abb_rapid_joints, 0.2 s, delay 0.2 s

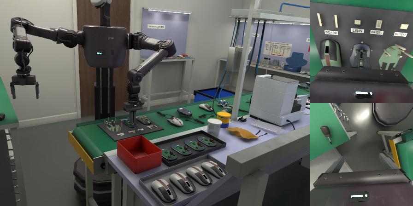R joints -11 104 -3 110 -72 8 112, 373 -456 192, 0 0 -100, 0 100 0, 110. L joints 90 32 -124 101 -56 -6 -2, 427 149 45, 0 0 -100, 37 -93 0, 7. Torso joints 778. Base. Camera 1830 -71 642, -92 23 -32, 23 97 6
T_ROB_R: MoveAbsJ [-11.0,103.6,-3.5,109.8,-71.6,7.6,111.9], vmax, fine, tool0;
T_ROB_R: g_MoveTo 110.0;
T_ROB_L: MoveAbsJ [90.0,32.1,-123.9,100.5,-56.5,-5.9,-1.9], vmax, fine, tool0;
T_ROB_L: g_MoveTo 7.5;
Set_torso [778.3];
Set_base [0.0,0.0,0.0];

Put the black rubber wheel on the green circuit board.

T_ROB_L: MoveAbsJ [89.5,31.9,-124.1,100.0,-56.1,-6.2,-2.2], vmax, fine, tool0;
T_ROB_L: g_MoveTo 0.0;
